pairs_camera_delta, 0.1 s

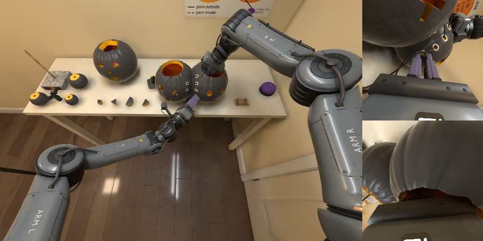R 94 -205 685, -46 46 76, 88 33 33, 4. L 66 -103 666, 58 -73 36, 42 -11 -90, 13. Base. Camera 631, 0 -46 -89

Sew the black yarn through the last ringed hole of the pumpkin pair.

R: position x=-1 y=+1 z=-1 rotation rx=+0.0 ry=-1.2 rz=-0.8 grip=-4 | base forward=+0 left=+0 turn_left=+0.0
